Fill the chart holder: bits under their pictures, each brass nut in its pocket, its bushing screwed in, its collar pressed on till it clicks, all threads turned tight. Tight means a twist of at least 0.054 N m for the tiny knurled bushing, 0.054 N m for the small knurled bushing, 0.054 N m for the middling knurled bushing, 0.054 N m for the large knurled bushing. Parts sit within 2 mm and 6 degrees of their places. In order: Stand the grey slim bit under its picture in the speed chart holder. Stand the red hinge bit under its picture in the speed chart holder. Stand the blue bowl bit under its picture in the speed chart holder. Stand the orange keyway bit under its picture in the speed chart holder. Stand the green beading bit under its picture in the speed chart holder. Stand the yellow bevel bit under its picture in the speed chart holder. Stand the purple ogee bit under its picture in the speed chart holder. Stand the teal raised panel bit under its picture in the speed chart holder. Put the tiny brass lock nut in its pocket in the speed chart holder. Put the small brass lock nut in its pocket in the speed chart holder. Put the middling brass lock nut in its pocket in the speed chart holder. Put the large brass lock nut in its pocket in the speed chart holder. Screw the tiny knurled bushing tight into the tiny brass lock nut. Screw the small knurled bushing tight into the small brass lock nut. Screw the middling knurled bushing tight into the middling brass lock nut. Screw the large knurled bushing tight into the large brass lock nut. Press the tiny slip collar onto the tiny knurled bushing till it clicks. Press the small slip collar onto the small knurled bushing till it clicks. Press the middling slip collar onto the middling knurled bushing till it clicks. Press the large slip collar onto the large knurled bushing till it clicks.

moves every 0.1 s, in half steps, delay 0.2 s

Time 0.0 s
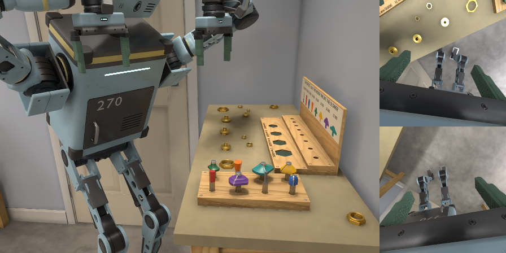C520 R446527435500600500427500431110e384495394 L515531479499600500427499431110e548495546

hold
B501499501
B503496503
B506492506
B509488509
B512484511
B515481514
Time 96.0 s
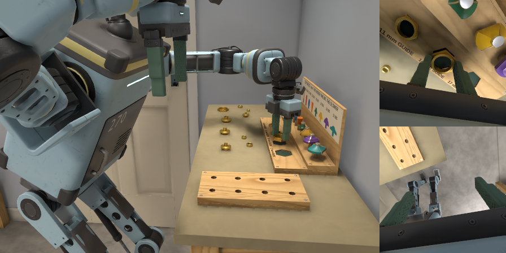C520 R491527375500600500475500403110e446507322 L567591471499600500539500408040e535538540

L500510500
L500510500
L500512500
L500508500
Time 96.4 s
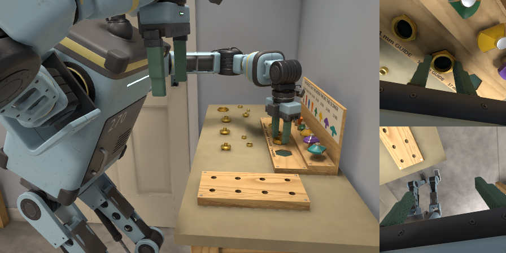C520 R491527375500600500475500403110e446507322 L567593470499600500539500408040e535540540

L500506500
L500502500500500500510
L500500500500500500508
hold
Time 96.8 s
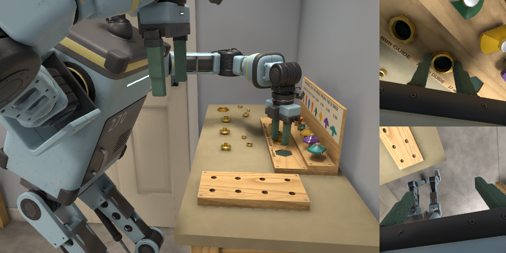C520 R491527375500600500475500403110e446507322 L567595471499600500539500408042e535541540

hold
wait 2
L496478508
L492460520500502500500
L482466554499506498500e484478556
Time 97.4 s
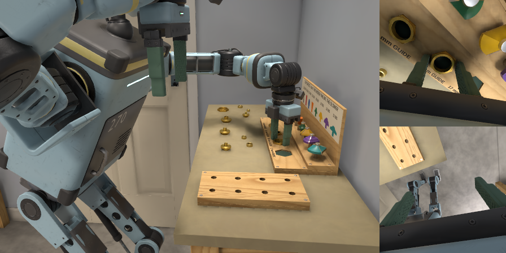C520 R491527375500600500475500403110e446507322 L567594471499600500539500408048e535541540

L473482589500510500511e468486589
L466490608498510501500e456494600
L465492609498510501500e448496599
L465494606501512502500
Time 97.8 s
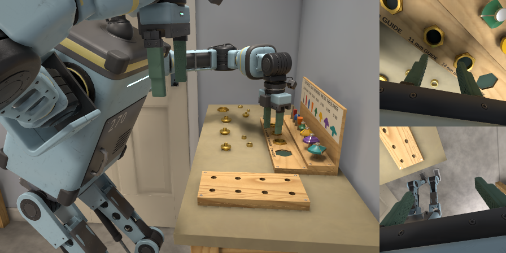C520 R491527375500600500475500403110e446507322 L563588485500600499534499406058e532537552

L466496603501512502500
L465494606500512500500
L465496609500510500500
L466498608501510502500
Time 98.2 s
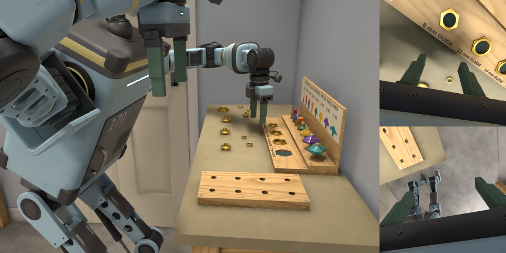C520 R491527375500600500475500403110e446507322 L555587508500600499526499403059e519537572

L465498606501510502500
L465496606501512502500
L465498606500512500500
L466498608500510500500
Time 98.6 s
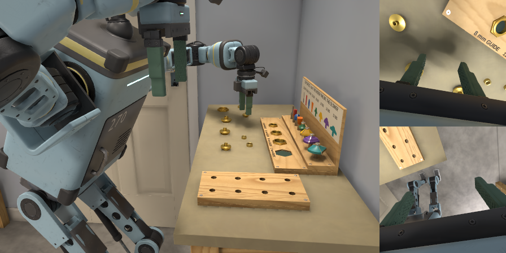C520 R491527375500600500475500403110e446507322 L548586531500600499518499402059e501536589

L466498608500510500500
L465500606501512502500
L465500606501512502500e416498523
L465500606500510500500e418504517
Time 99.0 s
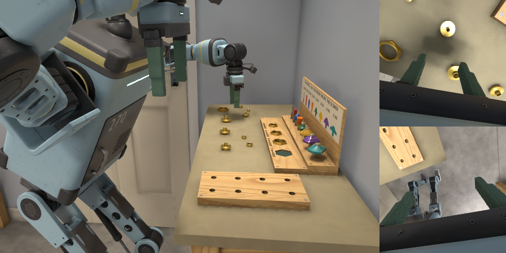C520 R491527375500600500475500403110e446507322 L541586554500600499510499400059e481535599

L468502599500510500500
L476510574
L486520542501504502500
L494516516
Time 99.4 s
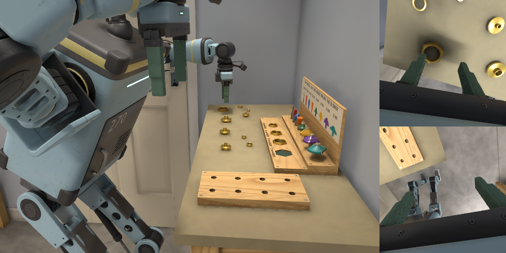C520 R491527375500600500475500403110e446507322 L534586576500600499502499400059e463534603

hold
L500500500502500499500
hold
L502504499500502500500
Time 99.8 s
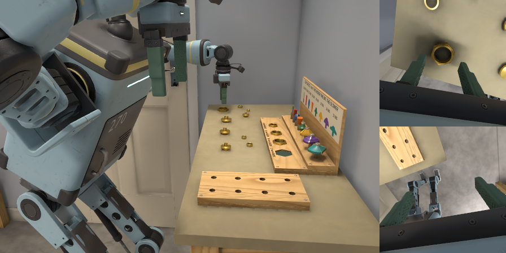C520 R491527375500600500475500403110e446507322 L533589579500600499501499400059e460534603

L502520499500508500500
L500536500500514500500
L498542501500512500500
L498536501500508500500
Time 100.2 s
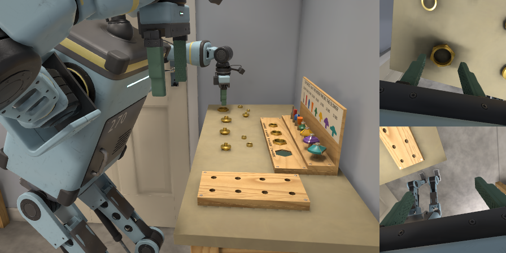C520 R491527375500600500475500403110e446507322 L533591579500600499497499400059e460534603

L500522500
hold
L500500500
L500498500500500500460
